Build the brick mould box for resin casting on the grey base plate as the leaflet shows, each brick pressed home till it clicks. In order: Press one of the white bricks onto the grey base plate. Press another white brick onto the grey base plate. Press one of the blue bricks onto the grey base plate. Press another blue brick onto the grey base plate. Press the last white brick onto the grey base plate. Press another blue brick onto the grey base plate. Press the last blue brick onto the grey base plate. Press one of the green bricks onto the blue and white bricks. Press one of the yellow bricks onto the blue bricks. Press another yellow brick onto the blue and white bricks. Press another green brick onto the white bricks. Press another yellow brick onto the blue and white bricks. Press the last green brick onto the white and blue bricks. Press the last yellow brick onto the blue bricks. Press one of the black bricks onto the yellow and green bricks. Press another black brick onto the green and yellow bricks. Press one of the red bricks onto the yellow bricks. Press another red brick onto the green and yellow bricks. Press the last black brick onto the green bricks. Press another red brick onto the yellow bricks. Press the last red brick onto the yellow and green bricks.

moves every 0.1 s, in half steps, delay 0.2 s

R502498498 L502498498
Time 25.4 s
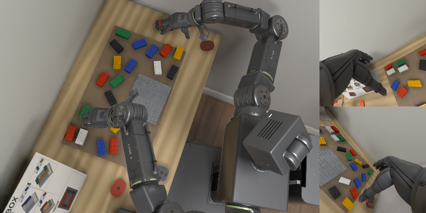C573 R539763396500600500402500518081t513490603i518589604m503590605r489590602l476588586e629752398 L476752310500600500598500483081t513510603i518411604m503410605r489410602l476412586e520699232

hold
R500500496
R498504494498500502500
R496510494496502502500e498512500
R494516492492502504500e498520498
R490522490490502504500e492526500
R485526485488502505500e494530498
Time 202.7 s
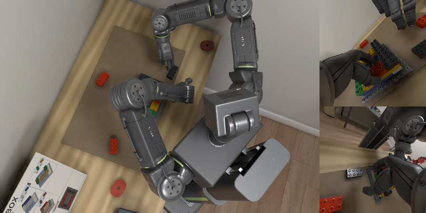C573 R536809390500600500533500406051t513507604i520571605m506571605r492534555l482533550e594739411 L529819354500600500592500460030t513484604i524441605m507441604r491464547l482465543e497728322

L496444500t500510500i499486500m499486500l501502503e495456476
L467448510t499508500i497490500m499490501r500501506l501502505e470470467
L433466523500502500500r500501504l500500503e440494459
L398486533t500501500i498500500m499500500r500500503l500500503e418512452
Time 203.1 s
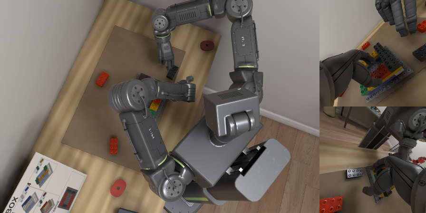C573 R536808390500600500533500406051t513507604i520571605m506571605r492534555l482533550e594739411 L528812354500600500592500460048t513491605i523431605m507430605r491465550l482466545e497723320

L378496538500504500500r500500502e434498451
L370500540500504500500e452484452
L370498542t500499500l500500501e460484454
L370498542502504502500r500500501e456500458
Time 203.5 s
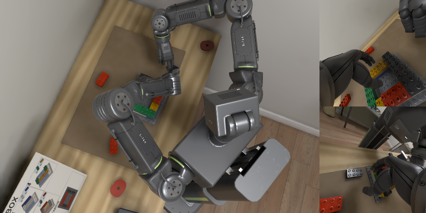C573 R536809390500600500533500406051t513507604i520571605m506571605r492534555l482533550e594739411 L512810359500600499591499459052t513493605i520429605m506429605r491466554l482467549e486723312

L368498544502504502500e442526457
L366500544502504502500l501500501e434546459
L366506542502504500500r500501501e430566461
L376532536e443574475
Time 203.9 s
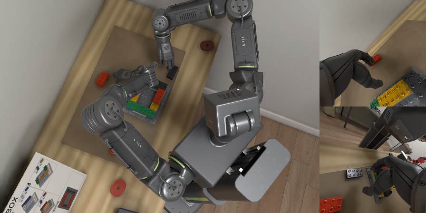C573 R536809390500600500533500406051t513507604i520571605m506571605r492534555l482533550e594739411 L490810367500600499590500456051t513493605i520429605m505429605r491466555l482467550e479722305

L394558531502504502500e460578492
L429574521e474578505
L459570512500504502500e480572505
L484550503e486554503
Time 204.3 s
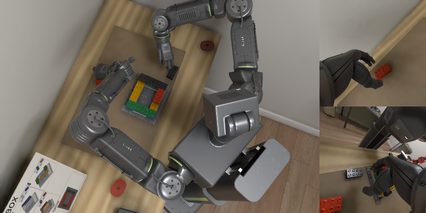C573 R536809390500600500533500406051t513507604i520571605m506571605r492534555l482533550e594739411 L470815373500600500589499455051t513492605i520429605m505429605r491466556l482467550e469733300

hold
hold
hold
hold
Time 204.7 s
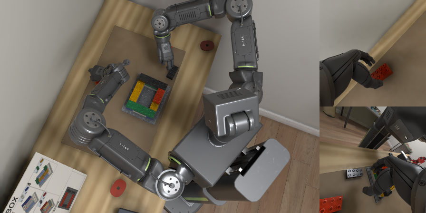C573 R536809390500600500533500406051t513507604i520571605m506571605r492534555l482533550e594739411 L467823374500600499588500453051t513492605i520429605m505429605r491466556l482467550e466742300

R510498494500490500500e492488496 L502516500502500500500t500497500i500503500m500503500
R520500491500480500500e490478494 L502532502502502500500t500495500i500505500m500505500
R533500486500468500500e488466489 L502536500i500505500
R539504482500458500500e485462487 L502526500t500495500i500505500m500505500
R541514482500452500500e479468487 L502514498t500496500i500505500m500505500
